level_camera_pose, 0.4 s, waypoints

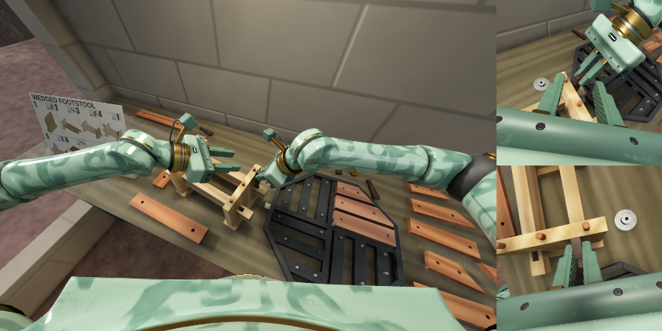R 42 437 294, -45 85 28, 53 0 85, 10. L -42 344 278, 81 49 32, 36 2 -93, 40. Base. Camera 616, 0 80 61, 100 0 0
R510609324455585528553500585010 L490586320581549532536502407040 B500500500

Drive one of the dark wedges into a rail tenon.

R510611324456585529553499585000
